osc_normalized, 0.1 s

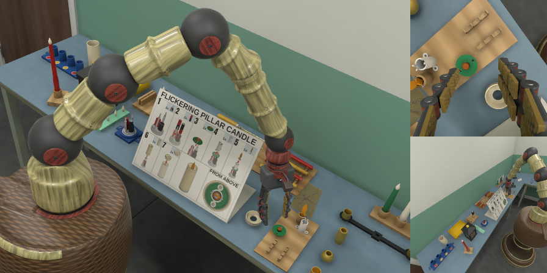R 326 -549 100, -13 -18 -98, -60 79 -7, 59. Base. Camera -625 -565 1183, 73 21 -66, 35 -93 9

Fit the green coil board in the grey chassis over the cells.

[0.026, -0.049, -0.058, 0.034, 0.003, -0.066, 0.10, 0.000, 0.000, 0.000]
